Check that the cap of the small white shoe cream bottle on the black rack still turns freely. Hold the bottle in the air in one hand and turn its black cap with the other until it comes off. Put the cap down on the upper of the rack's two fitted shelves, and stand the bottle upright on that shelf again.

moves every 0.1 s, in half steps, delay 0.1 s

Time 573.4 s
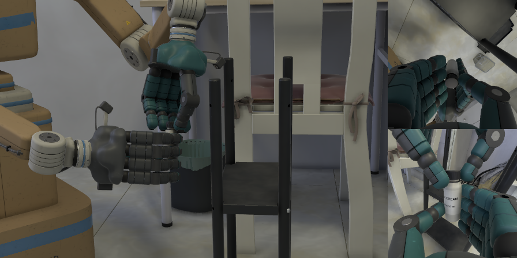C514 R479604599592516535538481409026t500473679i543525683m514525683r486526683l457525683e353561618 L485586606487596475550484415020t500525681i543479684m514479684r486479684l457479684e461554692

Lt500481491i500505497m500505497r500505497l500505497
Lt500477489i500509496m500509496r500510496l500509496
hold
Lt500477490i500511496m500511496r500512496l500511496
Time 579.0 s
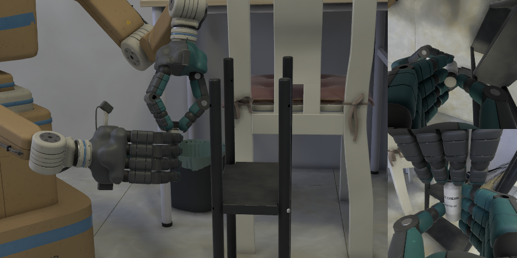C514 R479604600591517537540481410026t500474678i543526683m514526683r486526683l457526683e354561617 L485586607487596475597517514015t500521678i543480683m514480683r486480683l457480683e462554693

Lt500490497i500505499m500506498r500506498l500505499
Lt500501500i500499500m500499500r500499500l500499500
hold
Lt500501500i500498500m500498500r500498500l500498500
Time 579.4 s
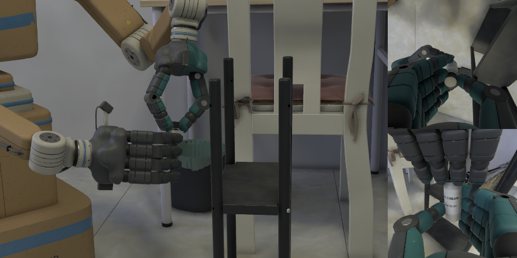C514 R479604599592517536539481410026t500473679i543526683m514526683r486526683l457526683e354561617 L485586607487596475597517515019t500523679i543478683m514478683r486478683l457478683e462554693

L498496502t500501500i500498500m500498500r500498500l500498500
Lt500503500i500497500m500497500r500497500l500497500
Lt500507500i500496500m500496500r500495500l500496500
Lt500507501r500495500
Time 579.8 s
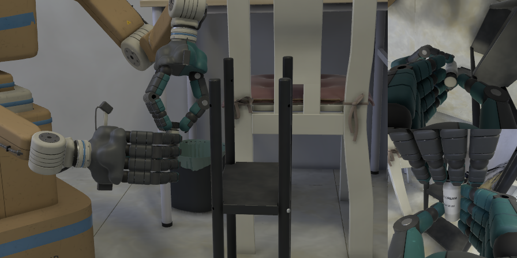C514 R479604599592517535538481410026t500472679i543524682m514524682r486524682l457524682e353561618 L485586607487596475597517516024t500525679i543475683m514475683r486475683l457475683e462554693

Rt500522493m500488496
Li500499500m500499500r500498500l500499500
L498496500496526492500i500499500m500499500r500499500l500499500
L498496498490568482500
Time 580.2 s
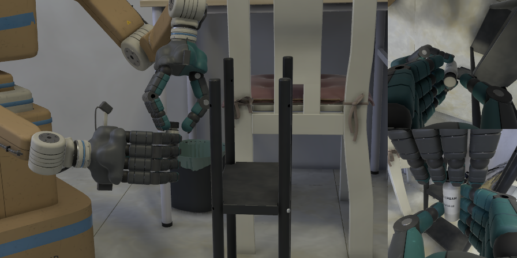C514 R479604599592517535538481410027t500472680i543524682m514524682r486524682l457524682e353561618 L485586607487596475598517513032t500530680i543472683m514472683r486472683l457472683e462554693

L498496498486596476500
L498494498486602472500
L496494498486602472500
L496494498486602474500
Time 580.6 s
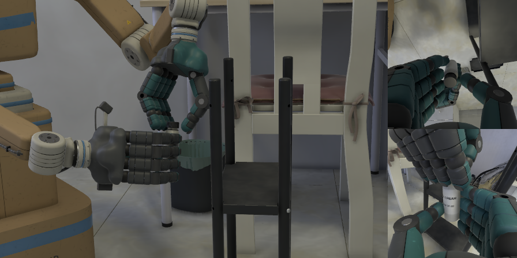C514 R479604599592517535538481410027t500472680i543524682m514524682r486524682l457524682e353561618 L485586607487596475584497446033t500530680i543472684m514472684r486472684l457472684e462554693

L498496500490576480500
Rt500523492i500488496r500490497 L502496502494534490500
hold
hold
